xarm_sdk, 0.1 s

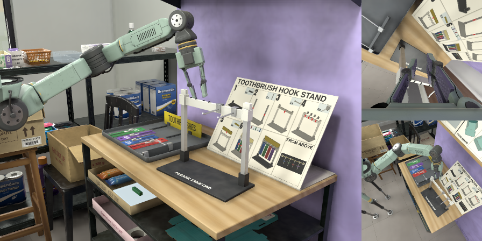R 816 -237 1085, 12 -28 -95, 76 -59 27, 23. Base. Camera 221 -1261 1350, 44 85 -29, 89 -46 0
arm.set_servo_cartesian([816.4, -237.3, 1084.9, 164.1, 8.1, 50.2])
arm.set_gripper_position(165)
base.move(0.0, 0.0, 0.0)

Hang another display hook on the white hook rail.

arm.set_servo_cartesian([808.8, -211.6, 1060.6, 166.2, 5.6, 41.5])
